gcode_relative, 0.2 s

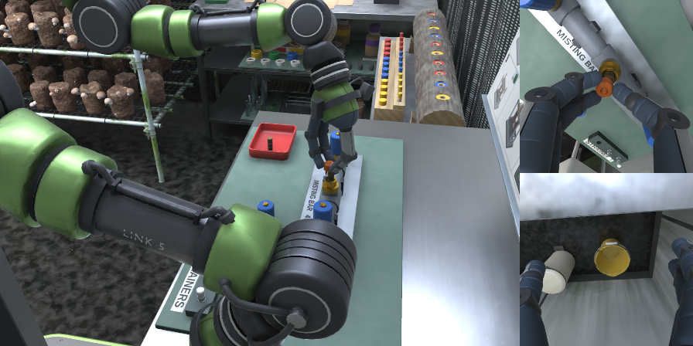R 625 -271 88, 0 0 -100, 100 0 0, 126, tips 0 -75 146, 12 74 147, -12 74 147. L 678 163 132, -3 2 -100, 69 -72 -4, 10, tips 0 14 145, 12 -13 147, -12 -12 147. Base. Camera 728 -549 617, -20 79 -58, 98 21 -4

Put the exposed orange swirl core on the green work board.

T2 G91 G1 X-29.4 Y10.3 Z2.5 A0.0 B0.0 C0.0 S0.0
